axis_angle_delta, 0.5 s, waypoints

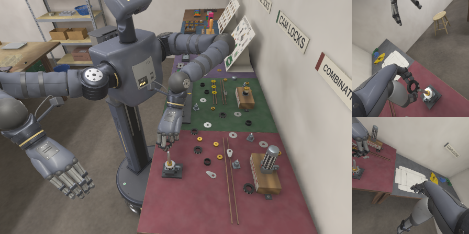R 330 -500 273, 0 0 -100, 100 9 0, 96, tips 15 -12 123, 21 106 124, 4 106 125, -13 107 122, -28 104 102. L 404 -201 187, 0 0 -100, -27 96 0, 31, tips 15 -25 124, 24 -71 125, 6 -71 125, -10 -42 56, -22 -41 51. Camera 759 -569 753, -48 58 -66, 79 60 -5

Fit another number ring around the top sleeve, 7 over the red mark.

right position: 0.0 0.0 0.0; thumb: 0.0 0.0 0.0; ring: 0.0 0.0 0.0
left position: 0.0 0.2 -2.5; rotation: -0.32 -0.42 -0.85 0.1; gripper: 1.7; thumb: 0.1 -1.2 -0.3; index: -0.2 0.7 -0.1; middle: 0.0 0.5 -0.2; ring: -0.1 -0.1 -0.1; little: 0.1 0.1 0.1
